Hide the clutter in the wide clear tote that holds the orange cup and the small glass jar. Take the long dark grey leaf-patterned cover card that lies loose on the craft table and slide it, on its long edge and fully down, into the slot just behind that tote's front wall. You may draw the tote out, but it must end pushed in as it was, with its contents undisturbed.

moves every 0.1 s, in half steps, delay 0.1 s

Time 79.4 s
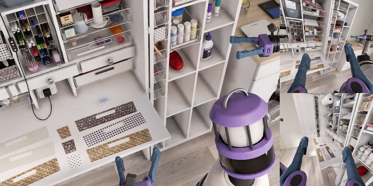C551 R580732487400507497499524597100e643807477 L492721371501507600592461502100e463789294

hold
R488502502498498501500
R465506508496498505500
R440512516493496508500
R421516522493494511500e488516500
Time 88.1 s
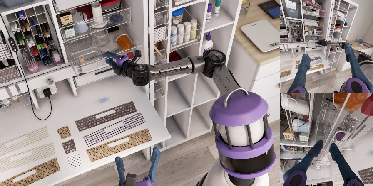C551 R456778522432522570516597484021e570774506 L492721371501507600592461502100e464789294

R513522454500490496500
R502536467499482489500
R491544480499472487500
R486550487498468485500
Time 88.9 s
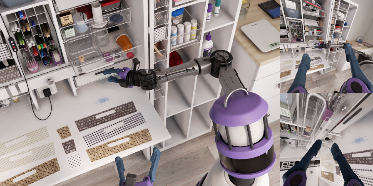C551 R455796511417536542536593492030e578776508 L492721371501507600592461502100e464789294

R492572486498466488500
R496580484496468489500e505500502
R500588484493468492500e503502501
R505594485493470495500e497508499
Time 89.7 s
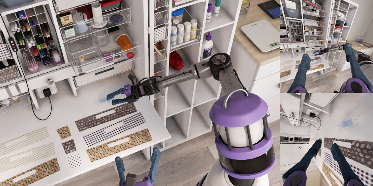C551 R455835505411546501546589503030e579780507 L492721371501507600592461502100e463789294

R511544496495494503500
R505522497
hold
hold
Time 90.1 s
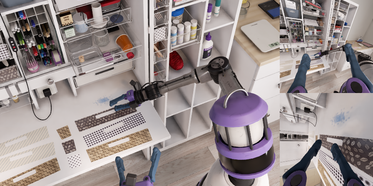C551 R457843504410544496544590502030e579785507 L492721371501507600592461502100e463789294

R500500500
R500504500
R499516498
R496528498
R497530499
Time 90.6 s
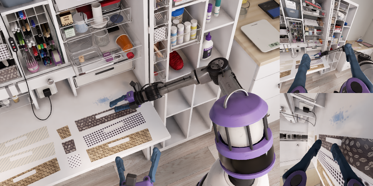C551 R457846504411544496544590502030e579786506 L492721371501507600592461502100e463789294

R498524501
R500518500
R502516499
R515510505
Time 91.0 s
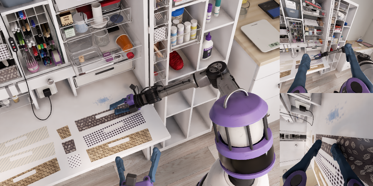C551 R457850503410544496544590502029e578790505 L492721371501507600592461502100e463789294

R528510512
R537510516
R539510517
R540510518
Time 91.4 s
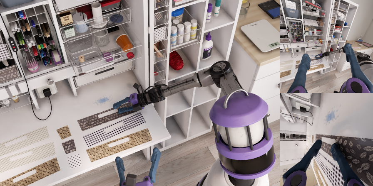C551 R462850505410544496544590502028e582790506 L492721370501507600592461502100e463789294

R540510518
R540510518
R540510518501500497500
R540510518
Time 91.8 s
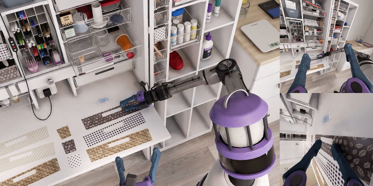C551 R470850509410544496543590502029e589788507 L492721370501507600592461502100e463789294

R539510517
R540510518
R539510517
R538510515
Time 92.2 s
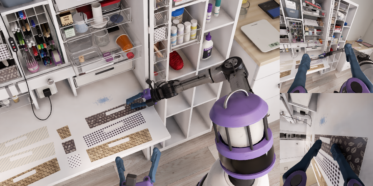C551 R477850512410543496543590502029e595786507 L492721370501507600592461502100e463789294

R534510515
R522510510
hold
hold
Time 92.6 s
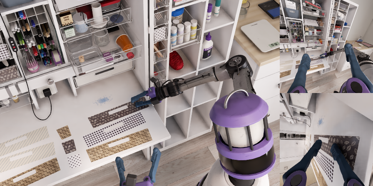C551 R482850514410544496544590502028e599783507 L492721370501507600592461502100e463789294

hold
R517510506
R530508513
R539510517
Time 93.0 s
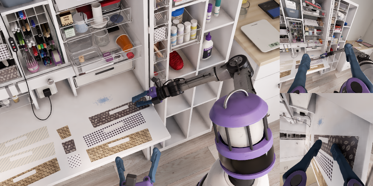C551 R484850515410544496544590502028e600783507 L492721370501507600592461502100e463789294

R539510517
R537508516
R533510513
R522510510
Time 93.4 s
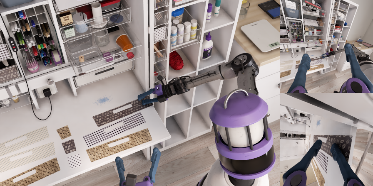C551 R491850518410544496543590502029e605780507 L492721370501507600592461502100e463789294

hold
hold
hold
R517510506
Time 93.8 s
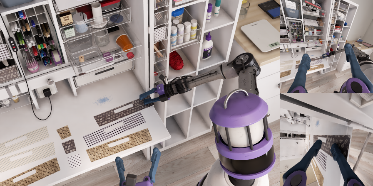C551 R493850519410544496543590502028e606780507 L492721370501507600592461502100e463789294

R528510514
R534510515
R531510514
R518508508
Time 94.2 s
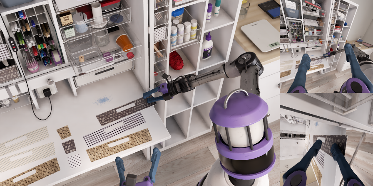C551 R498850521410544496544590502028e608778506 L492721370501507600592461502100e463789294

hold
hold
hold
R504498502
R503486501
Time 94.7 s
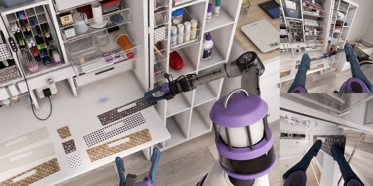C551 R499850521410544496544590502029e609777506 L492721370501507600592461502100e463789294

R488478495
R473480490
R469494490
R471506489
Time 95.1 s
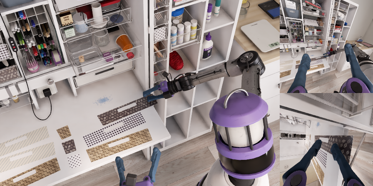C551 R496847520411544496544590502030e610776506 L492721371501507600592461502100e463789294

R483514494
R495518498
R500518500
R503514501e494502501
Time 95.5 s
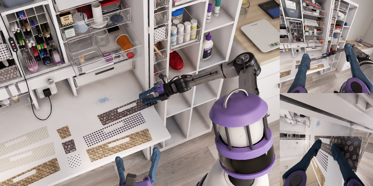C551 R492850519411545496544590502030e606779507 L492721371501507600592461502100e463789294

R506510503e498494501
R513510506
R519510510
R518508508
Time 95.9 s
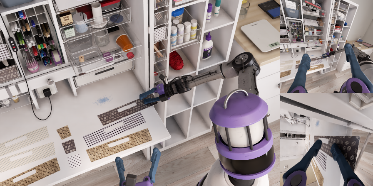C551 R493850519410544496544590502029e606779507 L492721370501507600592461502100e463789294

R515498505
R512488505
R517484502500502504500
R528488500499504510500
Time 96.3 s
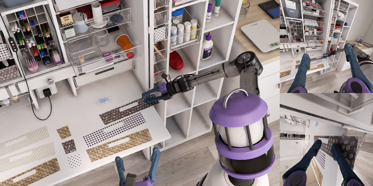C551 R496849520410544496544590502030e608777506 L492721371501507600592461502100e463789294

R547494501500508516500
R559496503500512521500
R564498507501514522500
R560498508501512522500
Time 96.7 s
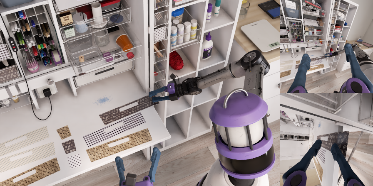C551 R506847521406534502534594499030e615774505 L492721371501507600592461502100e463789294

R547500506501510518500
R533500502501508511500
R517500502500504504500
hold
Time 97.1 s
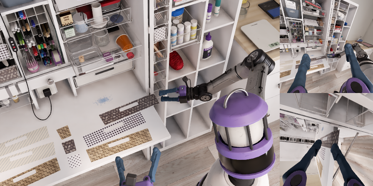C551 R517847522403522510522598498030e618772504 L492721371501507600592461502100e463789294

hold
hold
R500510500501500506500
R500522500501500513500
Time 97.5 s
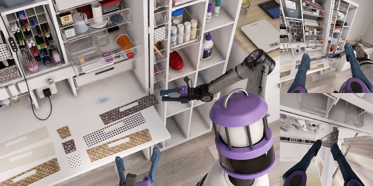C551 R517847522403520510520598498030e618772504 L492721371501507600592461502100e463789294

R499534498501500518500
R497540499503500521500
R495534498503500521500
R488526500503500517500
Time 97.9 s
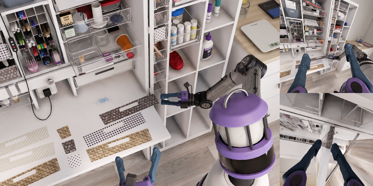C551 R517855522401506510506600500030e612781505 L492721371501507600592461502100e463789294

R476516502500500509500
R465506504
R465500504
R470498503
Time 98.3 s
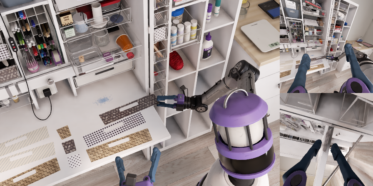C551 R511858522400500510500600500030e606789505 L492721371501507600592461502100e463789294

R474496503
R479496500
R488496500
hold
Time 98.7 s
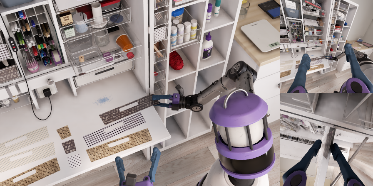C551 R506857523401500510500600500030e604790505 L492721371501507600592461502100e463789294

hold
hold
R500500500500500500470
hold
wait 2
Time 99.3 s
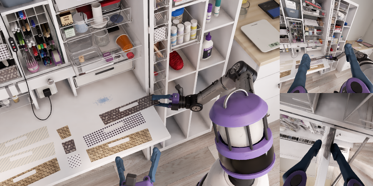C551 R506857523401500510500600500011e604790505 L492721371501507600592461502100e463789294

hold
hold
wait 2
R500498500 L500496500
R500488500e496486500 L500488500e500488500
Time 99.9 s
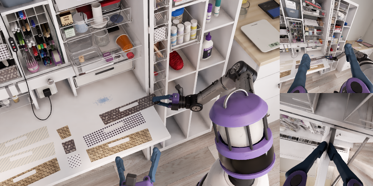C551 R506857523401500510500600500000e604790505 L492720371501507600592461502100e463788294

R501474502e496470500 L500476500e500476500
R500462500e498462501 L500462500e500464500
R500454500e503456501 L500452500e498452501
R500448500e505450502 L500448500e497446502
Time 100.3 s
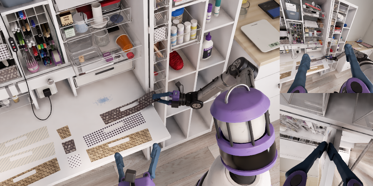C551 R506850523401500510500600500000e603784505 L492714371501507600592461502100e463783294

R500456500e503458501 L500456500e498456501
R500462500e500464500 L500462500e500462500
R500466500e497464499 L500466500e502466499
R500460500e500460500 L500462500e500462500
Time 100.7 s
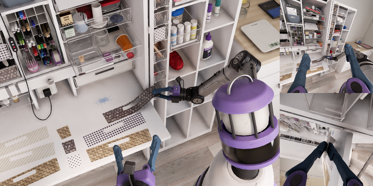C551 R506840523401500510500600500000e604775505 L492704371501507600592461502100e463773294

R500462500e500462500 L500462500e500462500
R500464500e500464500 L500462500e500462500
R500464500e500464500 L500464500e500464500
R500464500e500464500 L500466500e500466500
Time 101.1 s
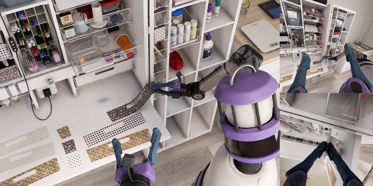C551 R506832523401500510500600500000e604766505 L492695371501507600592461502100e463764294

R500464500e500464500 L500466500e500466500
R500466500e500466500 L500464500e500466500
R500466500e499466498 L500464500e502466499
R500472500e493468499 L500472500e503472498
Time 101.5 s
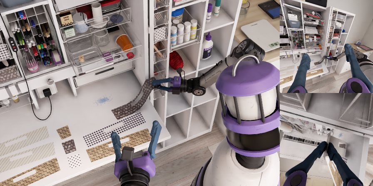C551 R506824523401500510500600500000e604758505 L492687371501507600592461502100e463756294

R500484500e493480499 L502486499e502486496
hold
hold
hold
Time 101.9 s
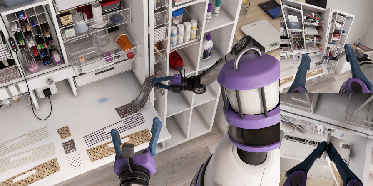C551 R506821523401500510500600500000e603754505 L492685371501507600592461502100e463753294

L500498500
hold
R500486500
R500464500
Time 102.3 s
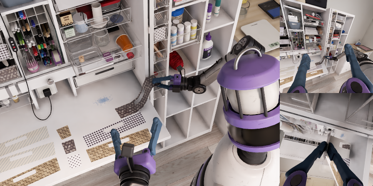C551 R506821523401500510500600500000e603754505 L492685371501507600592461502100e463753294

R500438500
R501416502
R500404500
R502404499
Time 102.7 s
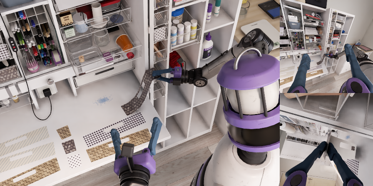C551 R506805523401500511500600500000e609745506 L492685371501507600592461502100e463753294

R501404497
R500406496500498500500
R502416487503496498500
R506436474509492492500
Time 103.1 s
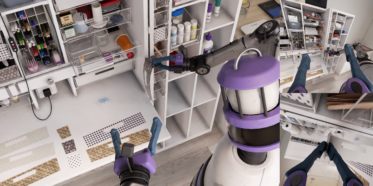C551 R506784522400501510501600500000e619733503 L492685371501507600592461502100e463753294

R509456463514486488500
R510476457519480485500
R510492453521478481500
R510500448523478480500
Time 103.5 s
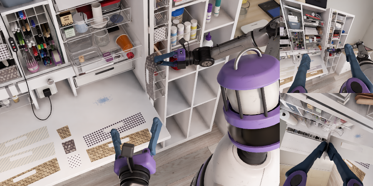C551 R508776512401513497512598515000e628724499 L492685371501507600592461502100e463753294

R511502446523476480500
R512502445523476480500
R511502443523478480500
R511504443523478480500
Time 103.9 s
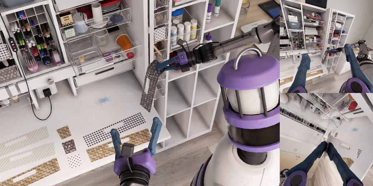C551 R511777500406530484523591536000e629717497 L492685371501507600592461502100e463753294

R512504445523476480500
R513504446523476480500
R512502452522478485500
R510500460520478495500
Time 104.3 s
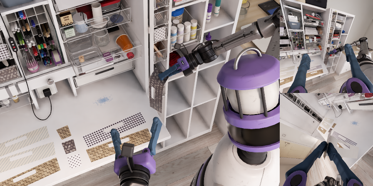C551 R513777488415546476527579556000e626706495 L492685371501507600592461502100e463753294

R507500471520476507500
R504500479517476518500
R503498485514476524500
R502498487513476527500
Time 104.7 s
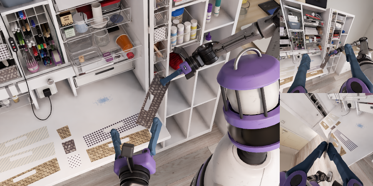C551 R514777483415542468510573568000e627708495 L492685371501507600592461502100e463753294

R502498487515476526500 L500504504
R501498486516478528500 L501512513499500503500
R504498486515478526500 L502526529497502506500
R504498486515476526500 L507540544492502509500
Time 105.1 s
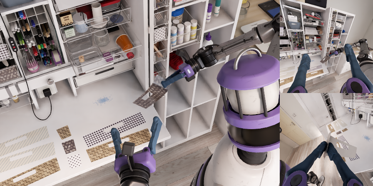C551 R515777480414528457483563575000e629716497 L493687373501508600593462502100e463753295

R502500487515476526500 L509552560491502512500
R501500486515476526500 L507560569490502515500
R504500486515476526500 L507566574490504515500
R504498486515476526500 L510568575490506515500
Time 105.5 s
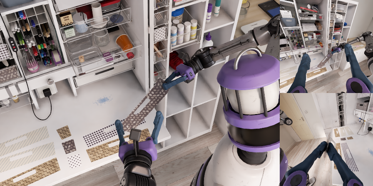C551 R516777477419518444457548577000e627722499 L494699387502515599596472503100e464757299

R504498486515476526500 L511568576489508513500
R504500486516476528500 L509568577489510513500
R504500486515476526500 L507568577491514512500
R504500486515478526500 L507570577491516512500
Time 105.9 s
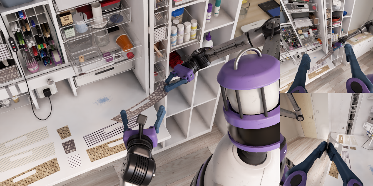C551 R517776474428509431436528571000e623727501 L497714404507523597598482497100e466763307

R504500486515478526500 L507570577491518512500
R504500486512480525500 L507568577493522511500
R503498489502484524500 L506568575494526510500
R503498489491490521500 L506568575494528510500e518522540
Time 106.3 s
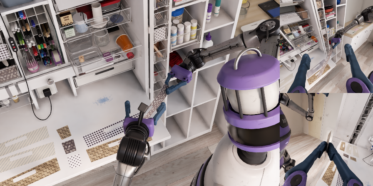C551 R517776471438503421422507562000e619732503 L498729421520530593598491482100e469769315

R503498489483496519500 L505566573496530509500
R502496492479498519500 L505562569498532508500
R503496489479500519500 L503558563499532507500
R503496489479500519500 L503554558499532507500
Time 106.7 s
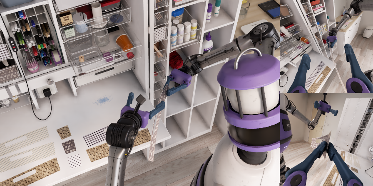C551 R518776469442483420419502558000e615737505 L500744437539535585591497460100e473772324

R502498492480498518500 L503546549498526505500
R502498495483498514500 L502534536500518504500
R502498495489500509500 L500520521500512504500
L499508507
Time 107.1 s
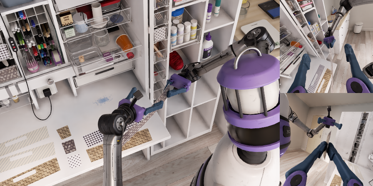C551 R519775467446465423418500558000e611743505 L500753447553537577582500443100e476772334

L500500500500500500500
R500500500 L500500500
hold
L503510505
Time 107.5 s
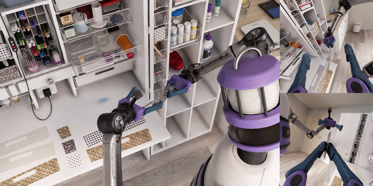C551 R519775467446464424418500558000e611744505 L501753447553537576582500442100e477772335

L507526512
L513542518
L517554525
L516560523
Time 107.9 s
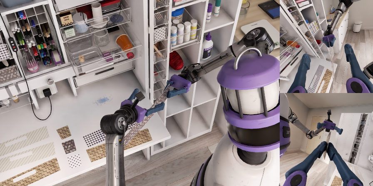C551 R519775467446465424418500558000e611744505 L503760450553537576582500442100e478774336

L512560514
L501548493500500500481
L486528467
L474516450500500500462e497520454
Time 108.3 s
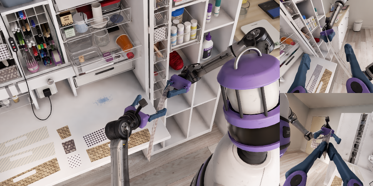C551 R519775467446465424418500558000e611744505 L504772451553537576582500442100e482780336

L471512445e496518452
L472512447500500500467e493514451
L473512449e494512453
L475510452500500500476e496510456
